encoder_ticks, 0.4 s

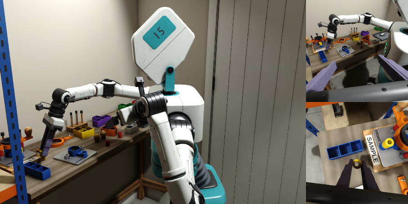R joints 96 16 -88 73 -95 74 26, 612 -9 916, 32 21 -92, 54 -84 -1, 25. L joints 4 68 63 131 -37 91 3, 237 232 1148, 31 -83 -46, -89 -43 16, 128. Torso joints 270. Base. Camera 199 1270 1515, -5 -96 -28, -100 5 0
3137,2227,1048,2880,963,2894,2347,25,2093,2818,2766,3543,1632,3089,2082,128,270,0,0,2048

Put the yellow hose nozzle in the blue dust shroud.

3200,2315,1070,3064,977,2966,2506,0,2093,2819,2766,3543,1632,3088,2082,128,270,0,0,2048
